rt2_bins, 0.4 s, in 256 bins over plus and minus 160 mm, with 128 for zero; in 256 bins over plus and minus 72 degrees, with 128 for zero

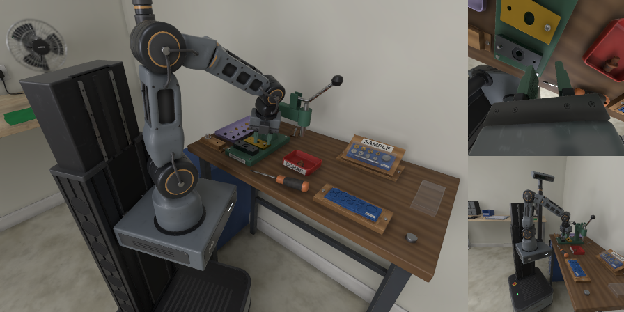R 246 287 937, -12 22 -97, 98 16 -8, 33. Base. Camera 400 -472 1345, -27 80 -53, 95 32 -1

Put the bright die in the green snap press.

0 42 152 129 119 122 172 166 128 128 128
